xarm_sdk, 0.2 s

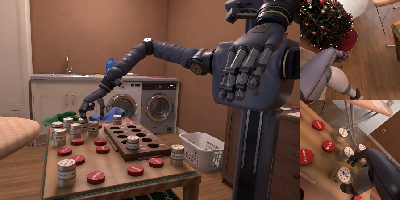R 522 -467 90, 0 0 -100, 98 -20 0, 55, tips 15 12 125, 24 81 126, 7 81 125, -10 40 66, -21 39 60. L 545 225 292, 0 0 -100, -100 0 0, 96, tips 15 12 123, 21 -106 124, 4 -106 125, -13 -107 122, -28 -104 102. Base. Camera 956 428 334, -64 -75 -16, -76 65 4
right.set_servo_cartesian([522.0, -467.4, 90.1, 179.8, 0.1, 78.3])
right.set_gripper_position(483)
right.move_thumb(14.8, 11.9, 124.6)
right.move_index(23.7, 81.3, 125.6)
right.move_middle(6.6, 81.5, 125.3)
right.move_ring(-9.8, 40.4, 65.8)
right.move_little(-21.5, 38.8, 59.7)
left.set_servo_cartesian([544.8, 225.5, 291.7, 180.0, 0.0, -90.0])
left.set_gripper_position(850)
left.move_thumb(15.1, 12.0, 123.1)
left.move_index(21.1, -105.7, 124.2)
left.move_middle(4.0, -106.2, 125.3)
left.move_ring(-12.5, -106.9, 121.6)
left.move_little(-28.1, -104.4, 102.2)
base.move(0.0, 0.0, 0.0)

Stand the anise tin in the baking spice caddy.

right.set_servo_cartesian([522.4, -466.5, 76.9, 179.8, 0.2, 78.3])
right.set_gripper_position(402)
right.move_thumb(14.8, 16.9, 124.6)
right.move_index(23.6, 76.3, 125.6)
right.move_middle(6.6, 76.4, 125.3)
right.move_ring(-9.9, 40.8, 65.3)
right.move_little(-21.3, 38.9, 59.7)
left.set_servo_cartesian([544.9, 225.3, 291.7, 180.0, 0.0, -90.0])
base.move(-0.1, 0.0, 0.0)
